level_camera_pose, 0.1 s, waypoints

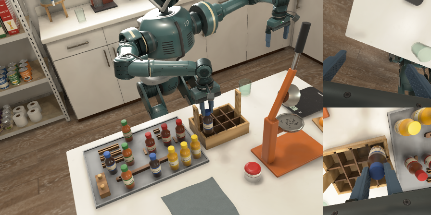R 72 783 958, 0 100 0, -93 0 -37, 26. L 479 722 1380, 0 100 0, -86 0 -51, 110. Base. Camera 1720, -9 61 79, 99 15 0
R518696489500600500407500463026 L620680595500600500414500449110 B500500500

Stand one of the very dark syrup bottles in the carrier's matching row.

R518702490500600500407500464000
